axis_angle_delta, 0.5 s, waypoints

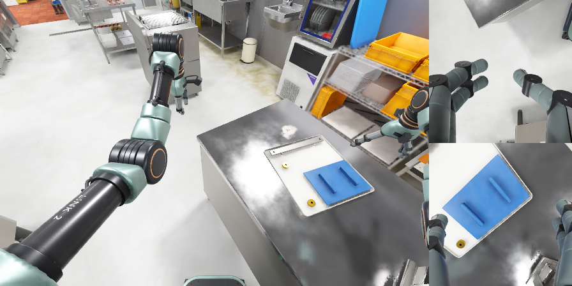R 551 -599 244, 13 -13 -98, -33 -94 8, 126, tips 0 -75 146, 12 74 147, -12 74 147. L 695 126 321, 17 0 -99, -99 -2 -17, 30, tips 0 24 145, 12 -23 147, -12 -23 147. Base. Head 0 49. Camera 141 4 752, 65 0 -76, 0 -100 0

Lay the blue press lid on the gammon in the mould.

right position: -0.5 -0.5 -0.1; rotation: 0.72 -0.69 0.04 0.5; thumb: 0.0 0.1 0.0; index: 0.0 0.0 0.0; middle: 0.0 0.0 0.0
left position: -0.5 -0.5 0.3; rotation: 0.81 -0.59 -0.02 0.4; gripper: 3.0; thumb: 0.0 0.0 0.0; index: 0.0 0.0 0.0; middle: 0.0 0.0 0.0
base: 0.5 0.3 1.3
